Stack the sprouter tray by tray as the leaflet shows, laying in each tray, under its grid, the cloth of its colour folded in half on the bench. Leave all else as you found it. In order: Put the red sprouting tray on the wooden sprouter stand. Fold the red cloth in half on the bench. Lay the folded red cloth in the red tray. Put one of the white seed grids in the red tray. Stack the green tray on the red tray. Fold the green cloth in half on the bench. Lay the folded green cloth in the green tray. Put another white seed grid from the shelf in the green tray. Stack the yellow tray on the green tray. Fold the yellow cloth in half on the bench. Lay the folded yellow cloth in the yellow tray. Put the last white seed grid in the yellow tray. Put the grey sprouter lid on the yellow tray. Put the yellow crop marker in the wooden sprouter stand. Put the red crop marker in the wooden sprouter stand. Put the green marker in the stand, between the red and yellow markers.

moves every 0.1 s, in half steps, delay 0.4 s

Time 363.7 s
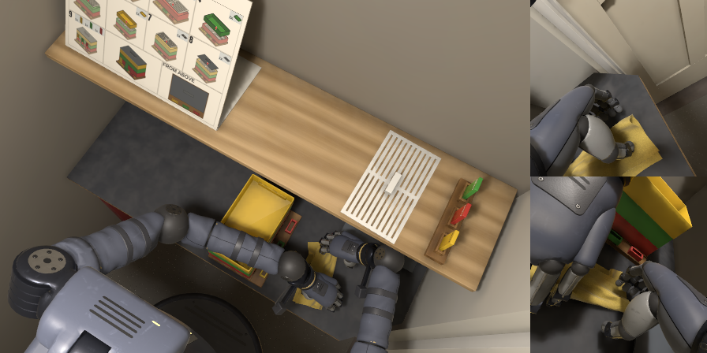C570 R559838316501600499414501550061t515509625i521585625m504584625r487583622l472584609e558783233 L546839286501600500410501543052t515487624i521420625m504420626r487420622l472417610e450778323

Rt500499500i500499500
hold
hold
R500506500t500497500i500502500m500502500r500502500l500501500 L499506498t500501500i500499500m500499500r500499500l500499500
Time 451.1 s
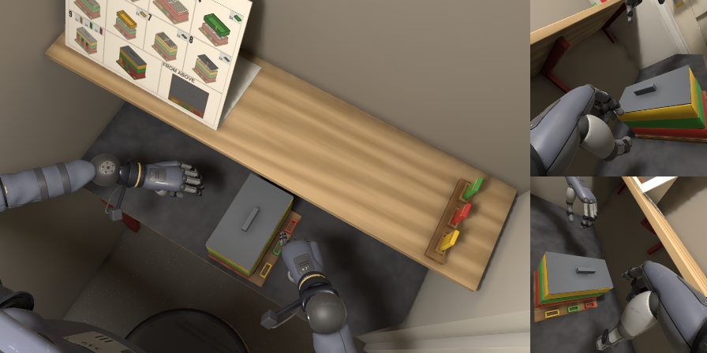C570 R522765301502598519466483592071t515488623i515605624m506543576r490540569l479538562e550729193 L458790347541591501409541497037t515479624i521427625m504427625r487427622l472425609e353723315

R542432473497530506500t500513500i500488500
R549424474495534507500t500513500i500487500
R551424477495534507500t500508500i500488500
R553424483497532506500t500504500i500495500
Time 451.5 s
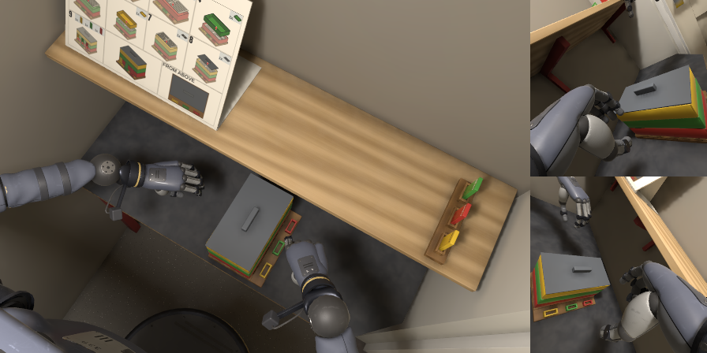C570 R524760299502598518473483595050t515503624i515593625m506544575r490540566l479539560e551728192 L458790347541591501409541497037t515479624i521427625m504427625r487427622l472425609e353723315

R553422488500530504500t500498500
R555422491501528502500t501504500i501495500m500500499l500500499
R556422493501528502500t500501500i500498500m500500499l501500500
R557422495502526503500t500505500i500495500
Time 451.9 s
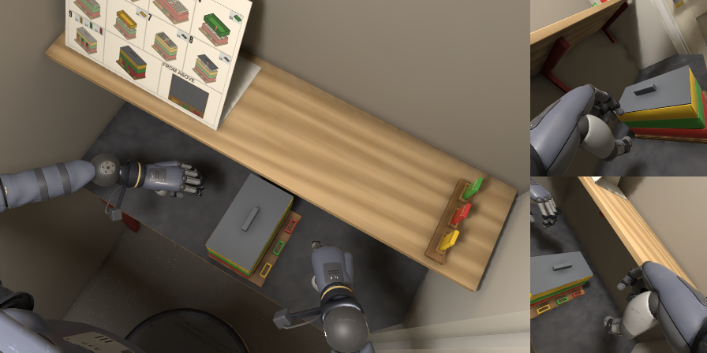C570 R535744293500599515497485599031t515516624i515579625m506544575r491540566l479539560e555722187 L458790347541591501409541497037t515479624i521427625m504427625r487427622l472425609e353723315

R560424495504526502500t499500500i500501500m500500501e520476514
R565432497503526501500m500500501
R573442499501526502500t500499500
R582454506499522503500
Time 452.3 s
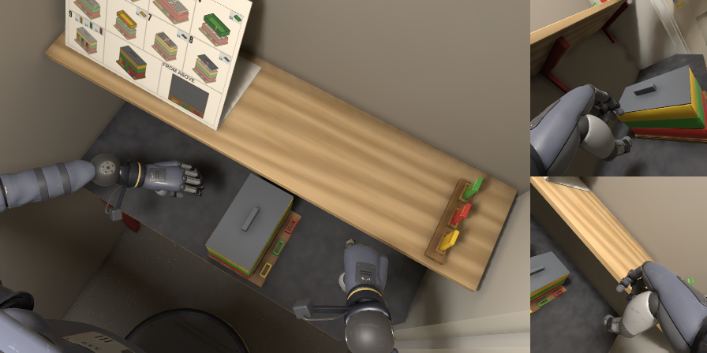C570 R547727291501599516519484597027t515517624i515575625m506544574r491540566l479539559e560715188 L458790347541591501409541497037t515479624i521427625m504427625r487427622l472425609e353723315

R589462513499518503500
R591472521497514502500
R589480527497514502500
R588492532498512504500
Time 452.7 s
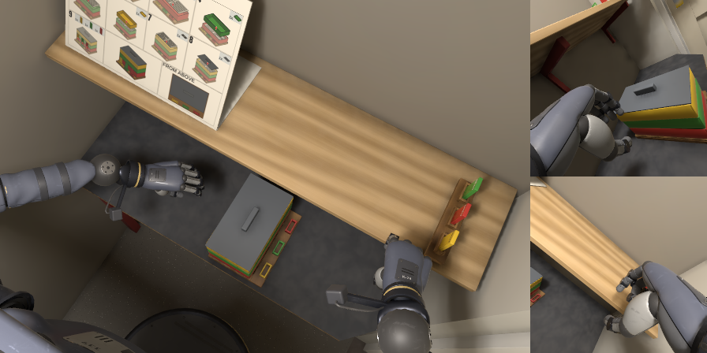C570 R559715291503599517535483592027t515517624i515576625m506544574r491540566l479539560e564709191 L458790347541591501409541497037t515479624i521427625m504427625r487427622l472425609e353723315

R586504536498508504500
R570512533498506504500
R549516525498504504500
R524512514
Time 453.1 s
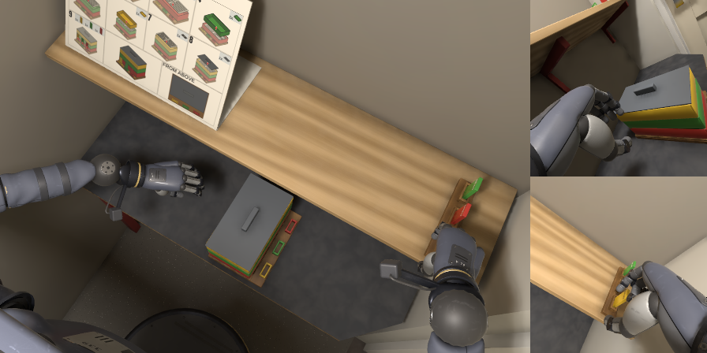C570 R581708296502599514547486587027t515518624i515576625m506544575r491540566l479539560e568706198 L458790347541591502409541497037t515479624i521427625m504427625r487427622l472425609e353723315

R507504505
hold
hold
hold
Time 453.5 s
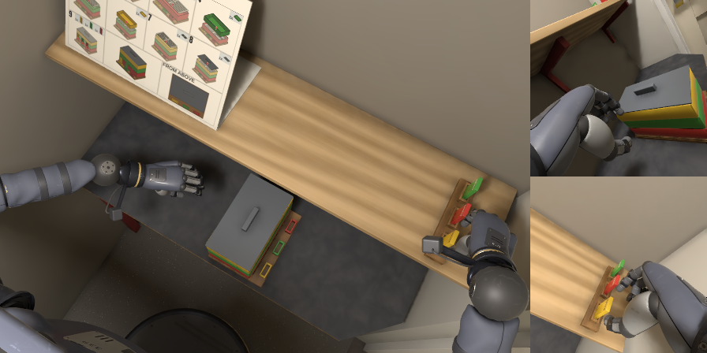C570 R594710302498599512551490585027t515518624i515576625m506544575r491540566l479539560e569705207 L458790347540591501409541497037t515479624i521427625m504427625r487427622l472425609e353723315

hold
R500504500t500503500i500498500
R501510502t500507499i500493499m500500498r499500499l500500499
R501516502t500503500i500498500m500500499r499500500l499500500
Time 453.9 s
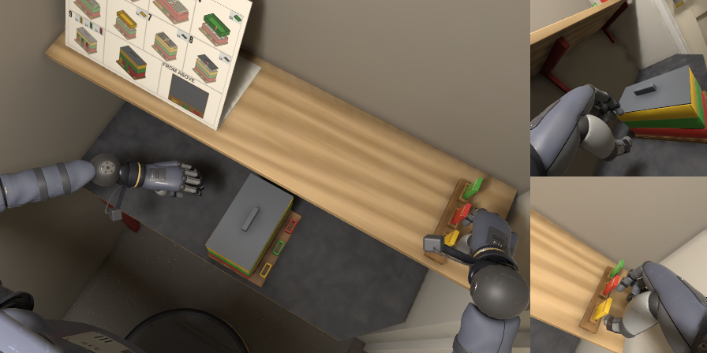C570 R595710302499599512551490585027t515518624i515576625m506544575r491540566l479539560e569706208 L458790347541591502409541497037t515479624i521427625m504427625r487427622l472425609e353723315

R501520502500498500500t500499500m499500500
R501520502m500500501r500500501
R501522502
R500522500l501500500
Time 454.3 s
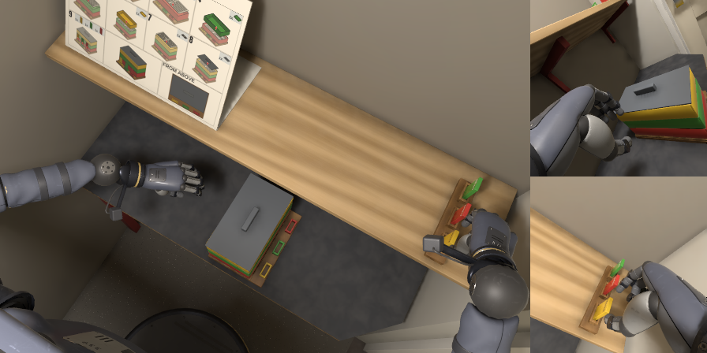C570 R595712302499599513551490585022t515521624i515573625m506544574r490540566l479539559e568706207 L458790347541591501409541497037t515479624i521427625m504427625r487427622l472425609e353723315

R500520500
R500516500 L500500500
R500512500
R500506500
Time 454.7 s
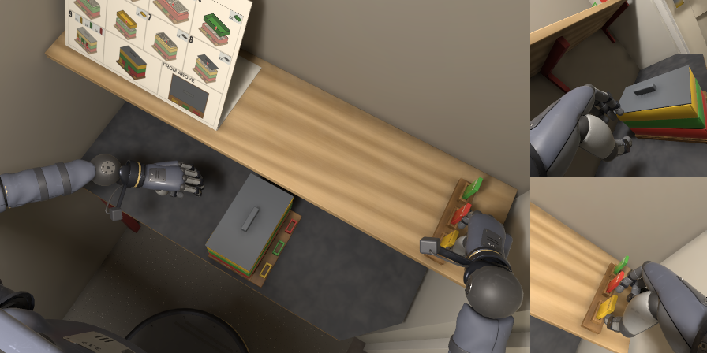C570 R595717303499599512550490586025t515519624i515574625m506544574r490540566l478539560e568708206 L458790347541591501409541497037t515479624i521427625m504427625r487427622l472425609e353723315

hold
hold
hold
Rt500505500i499495500
